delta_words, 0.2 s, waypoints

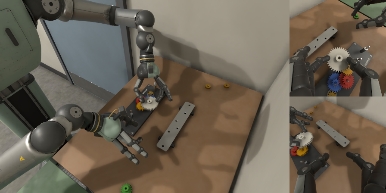R -57 569 343, 72 67 19, 26 0 -97, 44, tips 0 -32 145, 23 102 129, 0 30 147, -23 102 129. L -4 578 498, 5 74 -68, -100 0 -7, 42, tips 0 32 144, 23 -78 145, 0 -28 146, -23 -84 143. Base. Camera 1527, -4 75 66, 100 5 0

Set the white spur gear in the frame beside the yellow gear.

R right 0 open 1t500500500m500500500r500500500 L left 46 near 9 cw 8 close 15t500489497i500500500m500518495r500495496 B500500500
